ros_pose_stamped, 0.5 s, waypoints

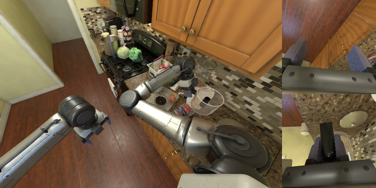R 181 -520 1230, -51 8 -86, -14 -99 0, 26. L 442 -70 1231, 0 0 -100, 0 -100 0, 94. Base. Head -54 50. Camera 204 -62 1657, 37 -52 -77, -81 -58 0
right_pose: {position: {x: 0.1813, y: -0.5199, z: 1.2304}, orientation: {x: -0.962, y: 0.068, z: 0.265, w: 0.021}}
right_gripper: {position: 0.0259}
left_pose: {position: {x: 0.4424, y: -0.0699, z: 1.2312}, orientation: {x: -1.000, y: 0.000, z: 0.000, w: 0.000}}
left_gripper: {position: 0.0940}
base: {forward: 0.0000, left: 0.0000, turn_left: 0.000}
head: {pan: -0.950, tilt: 0.878}

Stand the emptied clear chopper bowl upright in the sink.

right_pose: {position: {x: 0.1822, y: -0.5204, z: 1.2313}, orientation: {x: -0.961, y: 0.068, z: 0.266, w: 0.021}}
right_gripper: {position: 0.0002}
left_pose: {position: {x: 0.4432, y: -0.0704, z: 1.2316}, orientation: {x: -1.000, y: 0.000, z: 0.000, w: 0.000}}
base: {forward: -0.0149, left: 0.0062, turn_left: -0.005}
